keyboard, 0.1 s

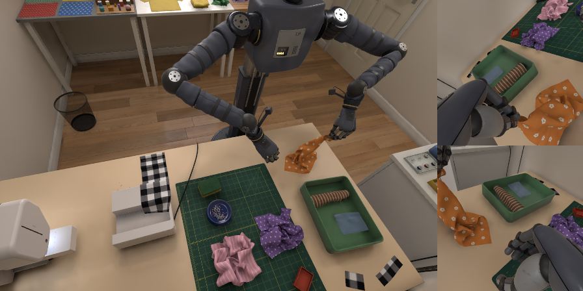R 288 785 550, 25 91 34, 70 7 -71, 34, tips 15 22 124, 21 72 126, 4 71 126, -12 72 122, -28 74 109. L 583 743 625, -11 99 1, 9 0 100, 0, tips 12 -44 125, 22 -50 125, 4 -53 127, -13 -47 121, -28 -49 110. Base. Camera 1677, 6 81 58, 100 -8 0

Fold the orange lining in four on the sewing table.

L> a2 r7 s2
